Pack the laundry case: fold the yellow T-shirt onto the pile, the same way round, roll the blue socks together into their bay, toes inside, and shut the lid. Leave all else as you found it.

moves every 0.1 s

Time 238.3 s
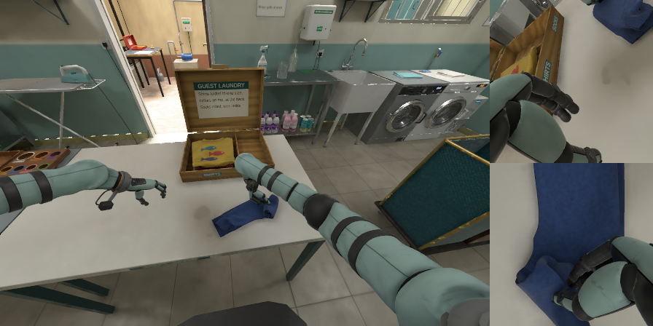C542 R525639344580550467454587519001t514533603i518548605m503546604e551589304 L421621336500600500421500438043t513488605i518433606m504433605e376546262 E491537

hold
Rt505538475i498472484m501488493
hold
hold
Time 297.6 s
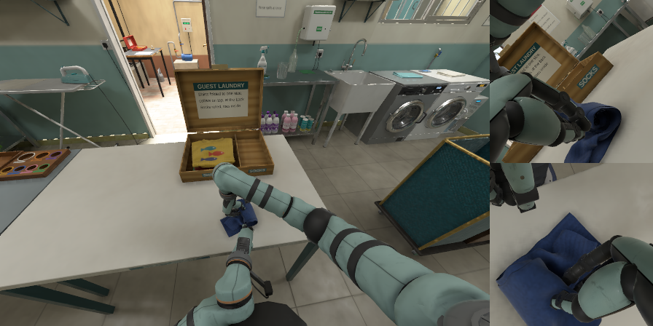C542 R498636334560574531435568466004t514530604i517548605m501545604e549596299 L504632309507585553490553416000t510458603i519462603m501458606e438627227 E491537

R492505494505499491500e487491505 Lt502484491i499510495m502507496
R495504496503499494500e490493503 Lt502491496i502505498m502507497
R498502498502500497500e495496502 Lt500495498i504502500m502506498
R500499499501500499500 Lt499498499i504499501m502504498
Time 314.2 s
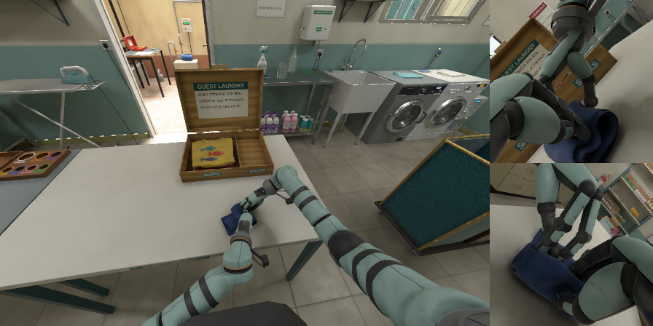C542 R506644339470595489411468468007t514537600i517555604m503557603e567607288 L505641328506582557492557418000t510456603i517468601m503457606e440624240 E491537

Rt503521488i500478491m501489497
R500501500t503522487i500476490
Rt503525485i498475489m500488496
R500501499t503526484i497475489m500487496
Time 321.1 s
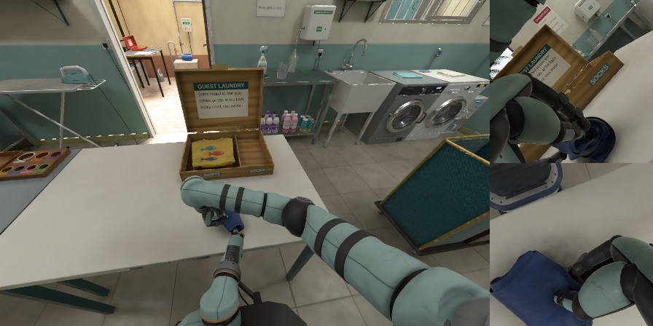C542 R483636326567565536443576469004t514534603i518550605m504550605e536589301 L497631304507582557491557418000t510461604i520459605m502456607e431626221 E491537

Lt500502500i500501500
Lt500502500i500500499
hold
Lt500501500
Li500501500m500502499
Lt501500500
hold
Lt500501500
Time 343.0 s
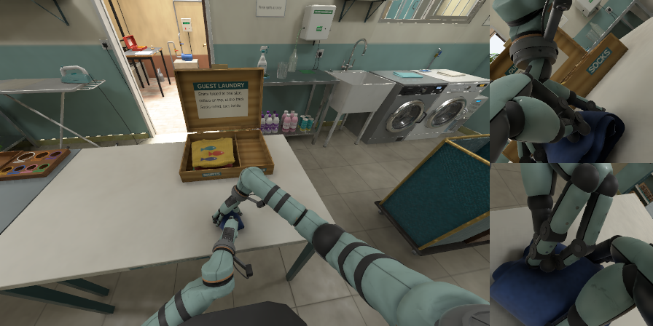C542 R486645330500600499409499458081t513489603i518587605m503589606e557605291 L492639321506582557492557418000t512453601i518463603m503460605e429625231 E491537

Lt502498499
Rt500503501i500499501m500497500
Li500505498
Rt500506501i500497500 L500498499
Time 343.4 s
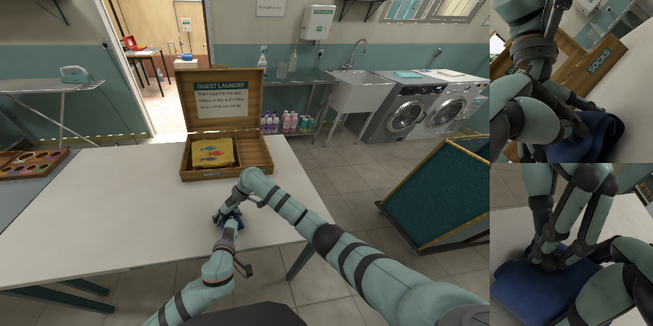C542 R486645330500600499409499458081t513490604i518587605m503588606e557605291 L492639321506582557492557418000t510453601i516464603m503459606e429625231 E491537

Ri500496500m500496500 L500494498
Rt499506500i500494500m500496500 L500490496e498499502
Rt499505500i500495500m500496500 L501486494
Rt500505500i500494500m500496500 L501483493
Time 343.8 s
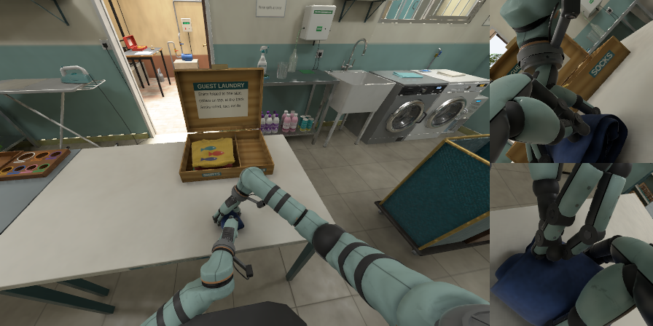C542 R486645330500600499409499458071t513498604i518580605m503583605e557605291 L493636320506582557492557418000t511453601i518463604m503459605e429625231 E491537

Rt500505500i500495500m500496500 L501484491
Rt500505500i500494500m500493500 L501485489
Rt500505500i500495500m500495500 L500488486
Rt500505500i500494500m500494500 L499490485t501510504i501495501m501499500
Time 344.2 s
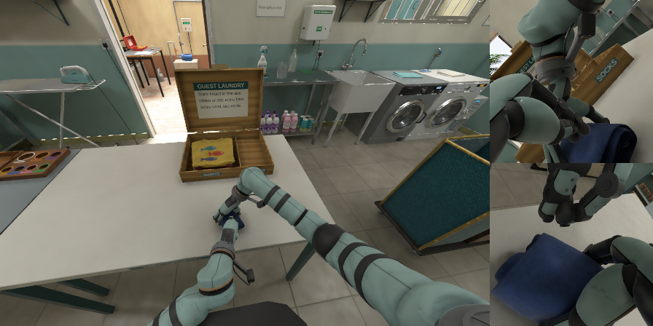C542 R486645330500600499409499458060t513503604i518574605m503577605e557605291 L493630315506582557492557418000t511453601i518463604m503459605e430626228 E491537

Rt500505500i500495500m500495500 L498491484i501495500
Rt500505500m500495500 L498494484t501510504m500499500e495500491
Rt500505500m500495500 L498496486t500510504i501497499
Rt500502500i500498500m500499500 L498497490t500508504i501498500
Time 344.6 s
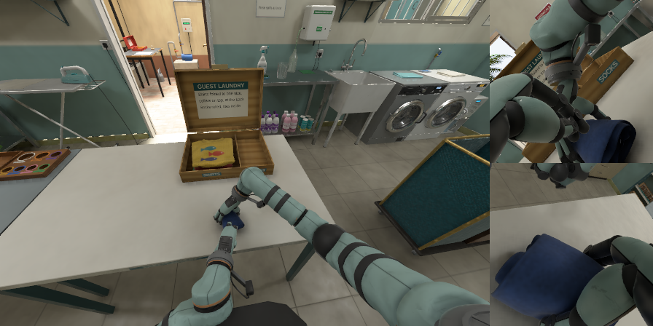C542 R486645330500600499409499458050t513508604i518569605m503572606e557605292 L492628309506582557492557418000t512453602i518461603m503459606e428626224 E491537

Rt500507500i500494500m500498500 L499498494t499508503m500501500
Rt500511499i500491499m500497499 Lt499511503i502496501m500499500
Rt501512499i500492499m500496499 Lt498511503
Ri500494499m500495499
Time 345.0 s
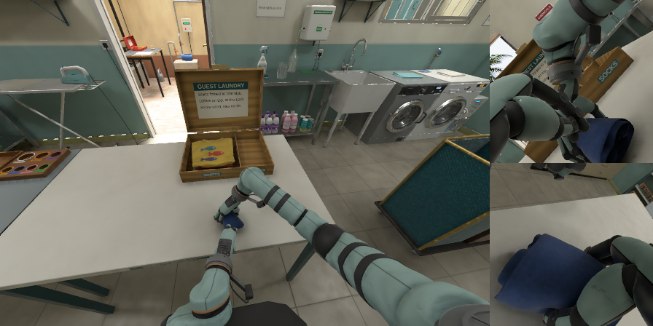C542 R486645330500600499409499458039t513514604i518563605m503569605e557605292 L492627307506582557492557418000t512453602i519461602m503459606e428626223 E491537

Rt500504500i500496500m500496500 Lt497510503i502497502
Rt500501500 Lt497506502i502499501m500501500
hold
Rm500498500 Lt497507502i501499501
Rt500499500 Lt497510503i501497501m500499500
Lt497508502i501498501m500499500
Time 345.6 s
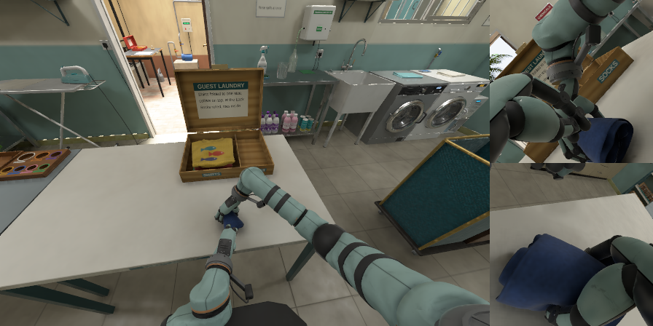C542 R486645330500600499409499458032t513517604i518559605m504564605e557605292 L492627307506582557492557418000t512454602i521460603m503459605e428626223 E491537

hold
Ri500500501 Lt497507502i501499501
Lt497506502
hold
Lt497506502
Li500499500
hold
Lm501500500
hold
hold
hold
hold
Lt496506502
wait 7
Lm500499500
hold
hold
Lt495506501i501500500
hold
Rt500499500i500500499 Lm499500500
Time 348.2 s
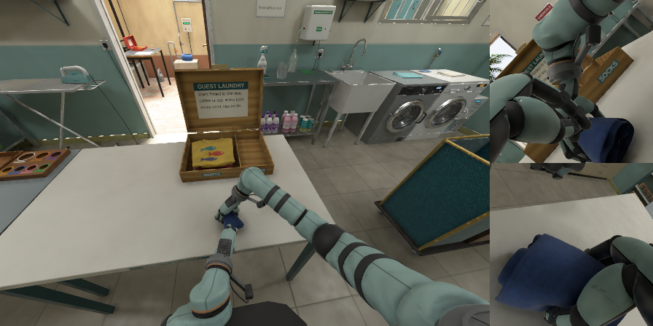C542 R486645330500600499409499458032t513517604i518560606m504564605e557605292 L492627307506582557492557418000t513455602i522460603m503459605e428626223 E491537

Rt500498501i500503500m500501501
Ri500504500
Rt500501500i500501500m500498500
Rt500504499i500497499m500498499
Rt500509499i500493499m500497499
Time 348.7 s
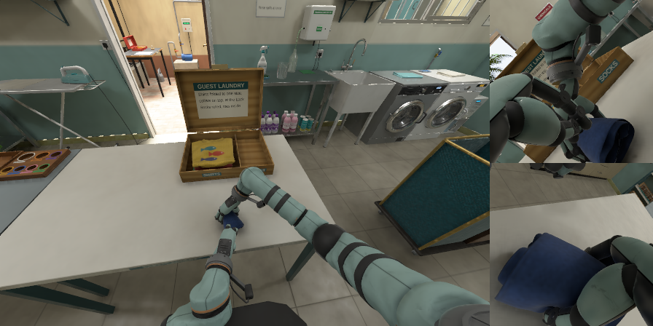C542 R486645330500600499409499458034t513516604i518562605m504563605e557605292 L492627307506582557492557418000t512456602i522460603m502460605e428626223 E491537

Rt500511498i500492499m500497499 Li499500501
Rt500510498i500493499
Rm500497500 Li499500500m501499500
Rt500502500i500497500 Lt496506502
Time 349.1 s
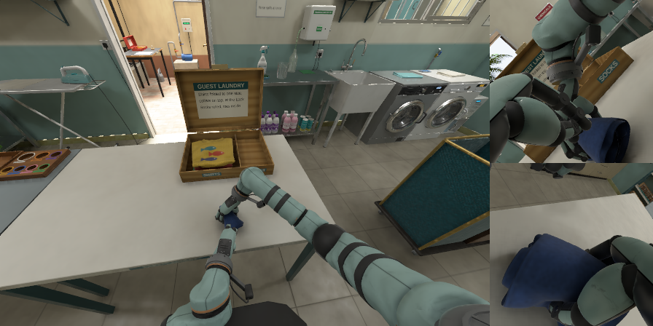C542 R486645330500600499409499458022t513524603i518556604m504561604e557605292 L492627307506582557492557418000t512456602i521460604m503460605e428626223 E491537

R500497499t500500501i500499500
R501494500t500499501 Lt496505502
R501490500i500499500
R501487500
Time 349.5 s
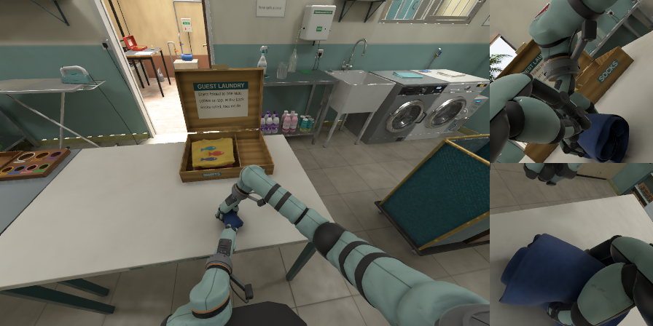C542 R487643330500600499409499458023t513522604i518556605m504559605e558604292 L492627307506582557492557418000t512456603i521459604m503459605e428626223 E491537

R501486500e500498502
R501485500t499500500 Lm499500501
R501486500
R501487500 Lt495506501
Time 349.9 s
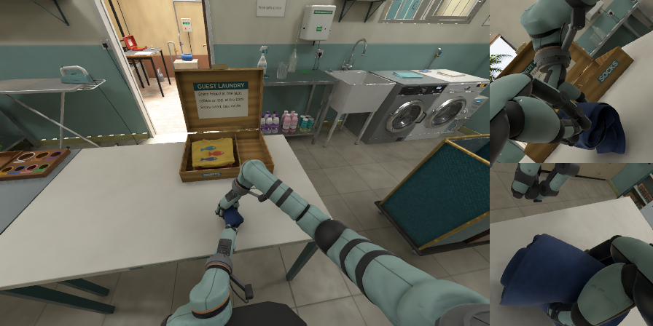C542 R487637331500600499409499458023t512522604i518556605m504559605e558603294 L492627307506582557492557418000t512456603i521459604m503460605e428626223 E491537

R501489500 Lt496507501i500499500m500499500
R501491499t501500500
Lt496506501
Lt496504501i500501500
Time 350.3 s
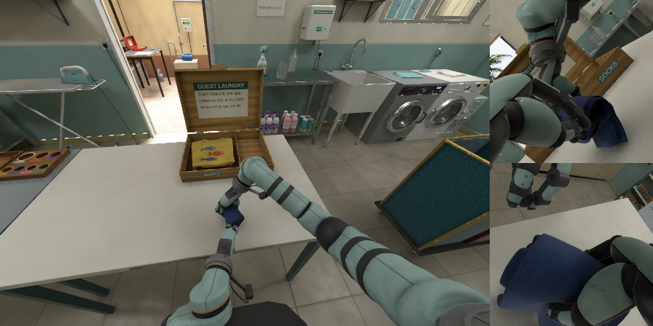C542 R487634331500600499409499458024t513521604i518556605m504559605e559602295 L492627307506582557492557418000t512457602i521459604m503460605e428626222 E491537

hold
R500498500
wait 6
Ri500500501
hold
hold
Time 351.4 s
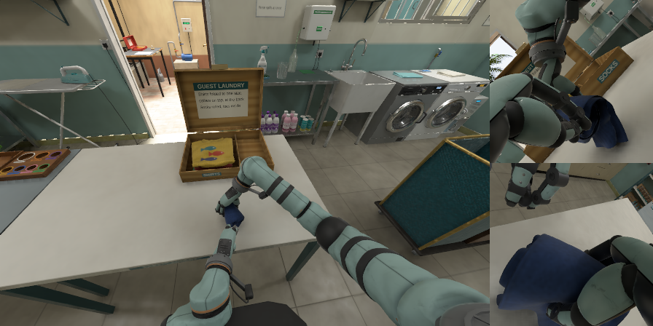C542 R487634331500600499409499458024t513521604i518556605m504559605e559602295 L492627307506582557492557418000t512456602i521460604m503460605e428626222 E491537

Ri500499499
Rt500501500
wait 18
Li499500499
R500497499 L499498498
R501493500t499500500i500501500 L496497496
R503489502500501500500t500499500i500502500 L491497493i500501500
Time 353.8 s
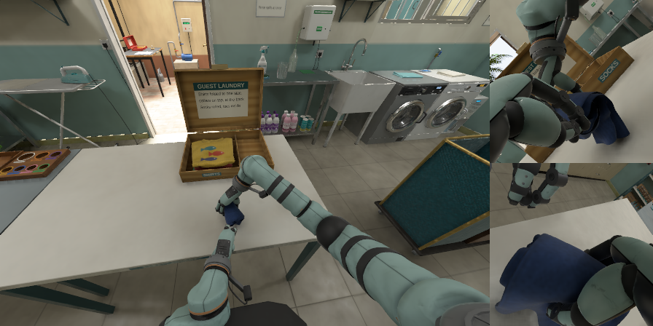C542 R488632331500600499409499458024t513521604i518556605m504559605e559601295 L491627307506582557492557418000t512456602i521459603m503460605e428626222 E491537

R504485504i500503500 L486496491
R505483505500501500500t500499500 L483495490i500501500
R507482507500502500500 L479495490
R508481509500502500500 L475495491e475493491
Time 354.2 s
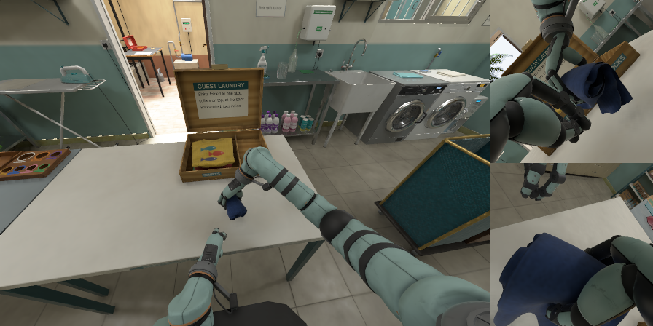C542 R490625335500600499408499460027t513519605i518559605m504559605e562598298 L482625302506582557492557418000t512456602i521460603m503460605e421624217 E491537

R509482511500502500500 L473495493e473491492
R509484512500502500500 L471496495501499500500e475490490
R510485512500503500500 L469496496501498500500e475489490
R511486514500503500500 L467495497500498500500e473486491
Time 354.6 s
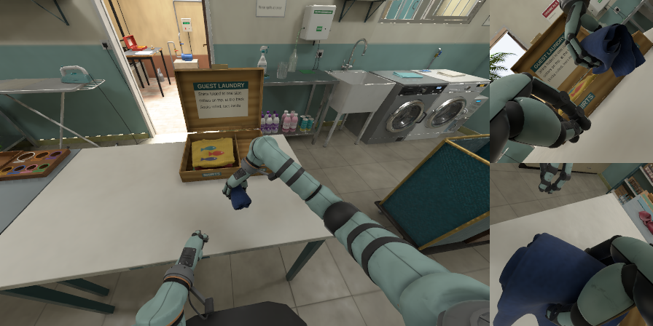C542 R495618340500600499407499464027t513519605i518559605m504559605e564593301 L468624300506582557493557418000t512456602i521460603m503460605e409620212 E491537

R513486516500503500500 L466495498500498500500e472484491
R514486517501503500500 L464496499500498501500e471481491
R514488519501503500500 L462496499500498501500e470478490
R515489521500503500500 L461496500500498500500e469474490
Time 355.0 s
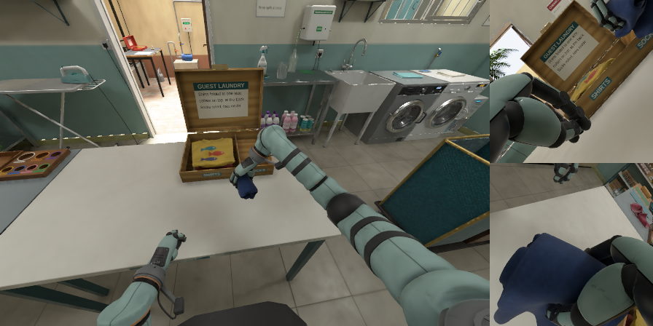C542 R501613349499600499405499468028t513519605i518559605m504559605e566588304 L452622300504582557495557418000t512456602i521460603m503460605e395611208 E491537

R516489522500503500500 L458497502500498500500e469471491
R517489523501503500500 L457496504e471469491
R517492523501503499500 L459496504501498501500e475469492
R516492521500503500500 L463497504501498501500
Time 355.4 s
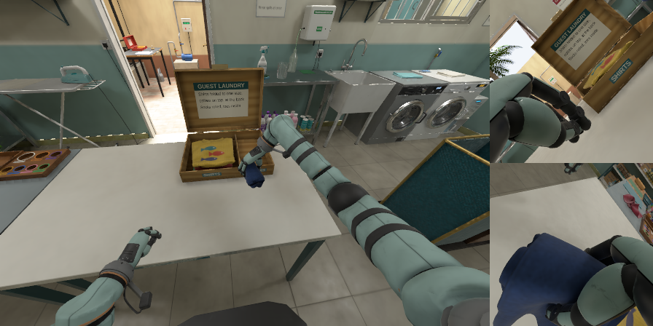C542 R508610360500600499404499472028t513519605i518559605m504559605e566582308 L433621303503582557496557418000t512456602i521460603m503460605e382597204 E491537

R513494516500502500500t500501500 L470498504
R509496510 L480498503500499500500
R504497504 L491498501
hold
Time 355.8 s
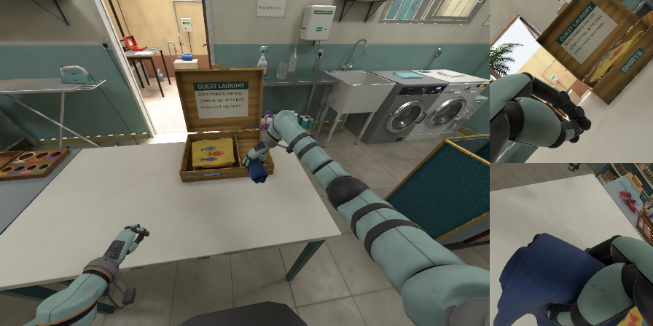C542 R511609364500600499404499473027t513519605i518559605m504559605e565578310 L425621304503582557497557418000t512456602i521460603m503460605e377590202 E491537

hold
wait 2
R501498499
R502498500
hold
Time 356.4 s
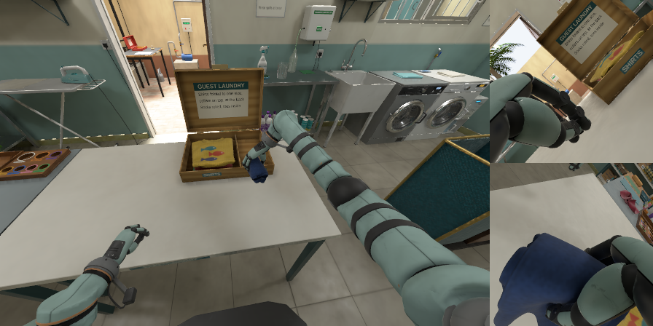C542 R511609364500600499404500473027t513520605i518559605m504559605e565578310 L425621304502582557497557418000t512456602i521460603m503460605e377590202 E491537

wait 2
R501499498
R502499498 B500500501
R504498498500501500500 B501500502
R505498497 B501500504
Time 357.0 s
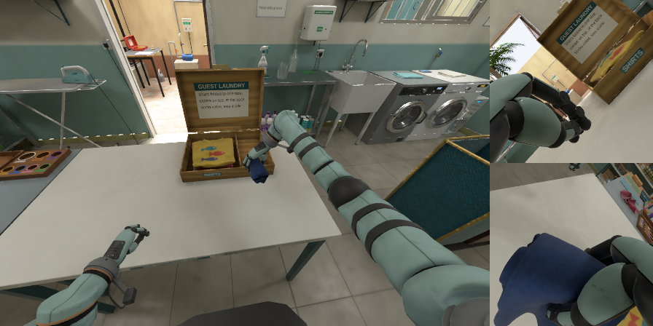C542 R512609364500600499403500474027t513520605i518559605m504559605e566579309 L425621304502582557497557418000t512456602i521460603m503460605e377590202 E491537

R506499497500501500500 L500499499 B501500505
R508498497 B502500506
R509498496500502500500 B503500508
R510499496t500501499 B503500509
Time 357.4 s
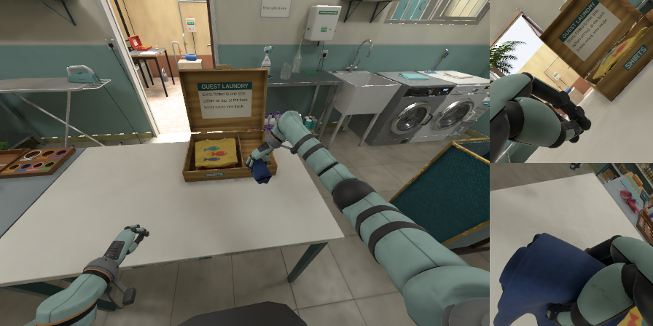C542 R515609363500600499403500476027t513520605i518559605m504559605e569580308 L425621304502582557497557418000t512456602i521460603m503460605e377590202 E491537

R511499495500502500500 B503501510
R513498494500502500500 B503501511
R514498494500502500500 B503500512
R515498494500503500500t500501500i500499500 B504500513
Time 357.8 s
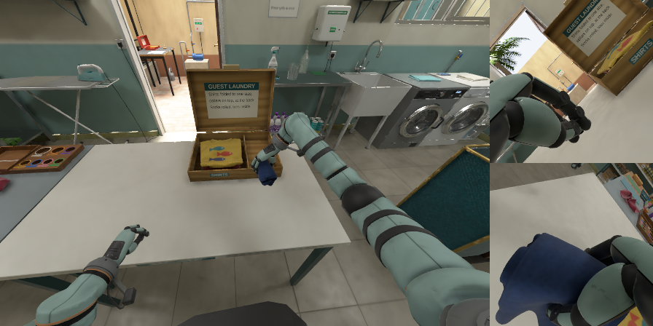C542 R520609361500600500402500479027t513520604i518559605m504559605e575582306 L425621304502582557497557418000t512456602i521460603m503460605e378590202 E491537

R516499492500503501500t500506499i500497499m500499500 B505500515
R517499492500503501500t501510499i500494499m500497500 B505500516
R518499492500503500500t501509498 B505501516
R518499491499503500500i500495500 B505501517
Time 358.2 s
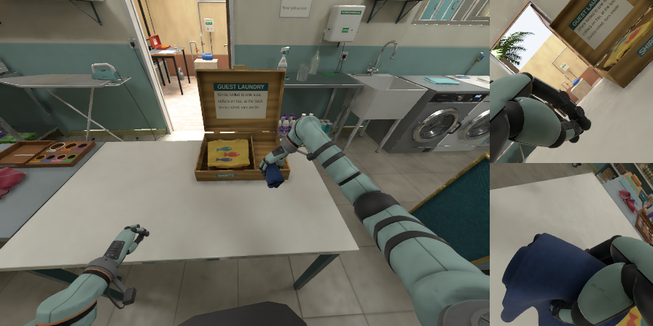C542 R526609358499600500401499484019t513525603i518556604m504558605e582585303 L425621304502582557497557418000t512456602i521460603m503460605e377590201 E491537

R518498490499504500500t500503500i500497500m500498500 B505500518
R520498489500504500500t500500501i500499500e516506489 B505500519
R522499489500504500500 B506501520
R522499488500504500500 B507501521
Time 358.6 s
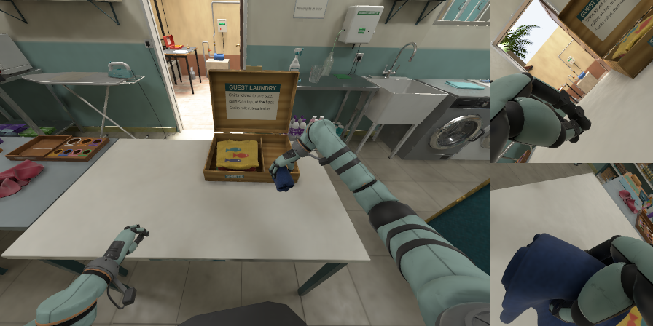C542 R535609354499600500401499489018t513525604i518555605m504557605e590587298 L425621304502582557497557418000t512456602i521460603m503460605e377590201 E491537

R521499488499504500500t500501500 L500499500 B507501522
R521499487499504500500t500501500 B506501522
R522499486500504500500t499500500 B506500522
R522498485500504500500 B507500523
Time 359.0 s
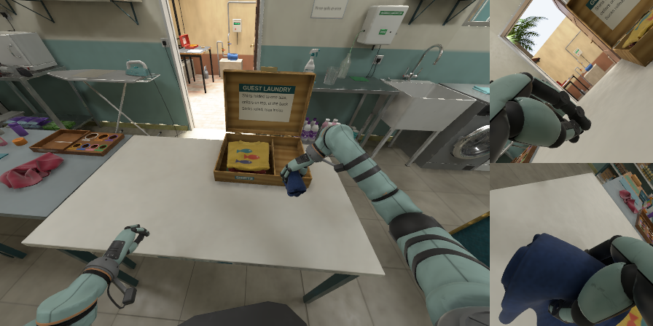C542 R545609348499600500400499496019t513524604i518555605m504556605e600588291 L425621304502582557497557418000t512456602i521460603m503460605e378590201 E491537

R523498484499505500500i499500500 B507501523
R522500485499505500500 B507501523
R521499484500504500500 B507501524
R522498483500504500500t501500500e516502479 B507501524
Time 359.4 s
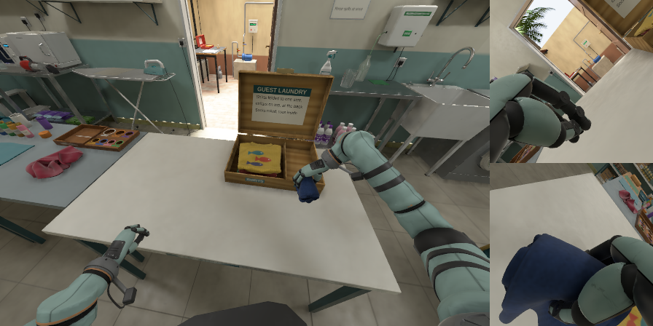C542 R555609341499600500400499504020t512524604i517556605m504556605e609588281 L425621304502582557497557418000t512456602i521460603m503460605e377590202 E491537

R522498482499505500500i501500500 Lm499499501 B508501524
R522499482499505500500 B508500524
R521499483500504500500 B507500524
R521499482500504500500t500501500 Lt497505501 B507501524
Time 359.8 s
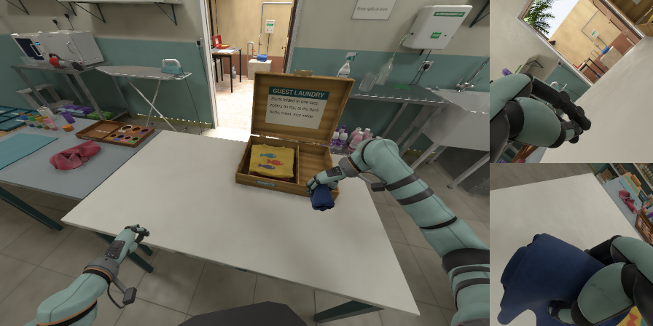C542 R564609334499600500401499511021t513523605i518556605m504556605e616588272 L425621304502582557497557418000t512457602i521460603m502460605e377590201 E491537

R520499480499505499500 B507501524
R519499481499505499500 B507501524
R519498481500504500500 Lt497504501m500499500 B507501524
R518498481500504500500 B507500523
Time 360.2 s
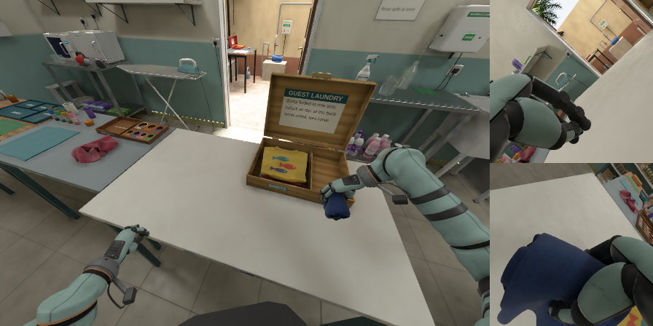C542 R574609325499600500402499519021t513523605i518556605m504556605e622586259 L425621304502582557497557418000t512457602i521460603m502460605e377590202 E491537

R517499481499504500500e507500476 B507500523
R517499481499504500500 B507501522
R516499481500504500500 Lm500499501 B506501521
R515498481500504500500 B506501521
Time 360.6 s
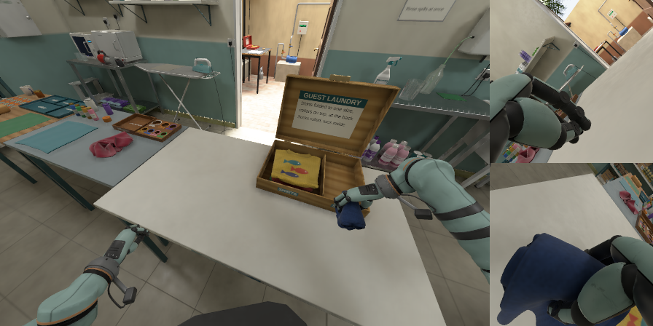C542 R582609317499600500403499525021t513523605i518556605m504556605e625586247 L425621304502582557497557418000t512457602i521460603m502460605e377590202 E491537

R514498481499504500500 Li499501500 B506501521
R514499483499504499500 B506500520
R513499483500504499500 B506500518
R513499484500503500500 B506501517
